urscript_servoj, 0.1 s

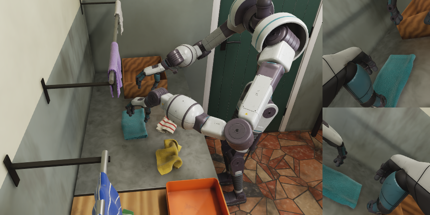R joints 34 36 -46 123 1 -78 56, 625 -101 980, 31 0 -95, 95 0 31, 64, tips 22 16 153, 30 100 155, 6 100 155. L joints 48 43 -56 103 45 -48 15, 681 96 910, 12 -9 -99, -79 60 -15, 76, tips 22 -10 153, 30 -106 155, 6 -106 155. Torso joints 566. Base. Camera 666 1351 1913, -7 -79 -60, -100 10 -1
servoj([0.5897, 0.6312, -0.8056, 2.1499, 0.0106, -1.3671, 0.9757]) # right
rq_move(118) # right
set_thumb([0.022, 0.016, 0.153]) # right
set_index([0.030, 0.100, 0.155]) # right
set_middle([0.006, 0.100, 0.155]) # right
servoj([0.8327, 0.7468, -0.9856, 1.7980, 0.7828, -0.8453, 0.2638]) # left
rq_move(92) # left
set_thumb([0.022, -0.010, 0.153]) # left
set_index([0.030, -0.106, 0.155]) # left
set_middle([0.006, -0.106, 0.155]) # left
set_torso([0.566])
set_base([0.000, 0.000, 0.0000])

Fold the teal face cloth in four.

servoj([0.6047, 0.6424, -0.7866, 2.1684, 0.0550, -1.3943, 0.9608]) # right
set_thumb([0.021, 0.015, 0.153]) # right
servoj([0.9060, 0.7349, -1.0442, 1.7211, 0.9871, -0.8189, 0.0419]) # left
set_base([0.000, 0.000, -0.0001])
